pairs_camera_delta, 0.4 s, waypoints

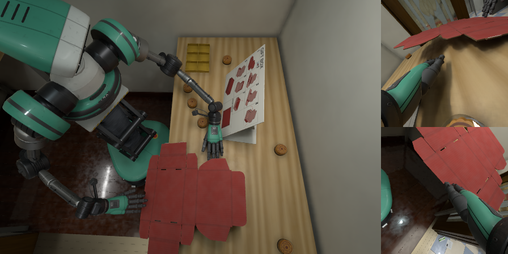R -323 369 953, -6 42 91, 98 -12 12, 30, tips 55 104 75, 27 143 97, 4 153 102, -18 145 97, -40 122 85. L 100 102 1053, -6 61 79, -3 -79 61, 28, tips 55 -104 74, 27 -141 100, 4 -153 102, -18 -145 98, -40 -122 85. Base. Camera 1758, -3 -40 -92

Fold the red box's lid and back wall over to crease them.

R: position x=+0 y=+0 z=+0 rotation rx=+0.0 ry=-0.2 rz=+0.1 grip=-1 thumb thumb_x=+0 thumb_y=+0 thumb_z=+0 index index_x=+0 index_y=+0 index_z=+0 middle middle_x=+0 middle_y=-1 middle_z=+1 ring ring_x=+0 ring_y=-1 ring_z=+1 little little_x=+0 little_y=+0 little_z=+0 | L: position x=-4 y=+54 z=-20 rotation rx=-7.9 ry=+0.2 rz=+2.2 grip=+1 thumb thumb_x=+0 thumb_y=+0 thumb_z=+0 index index_x=+1 index_y=-2 index_z=-3 ring ring_x=+0 ring_y=+0 ring_z=+0 | base forward=+0 left=+0 turn_left=+0.0
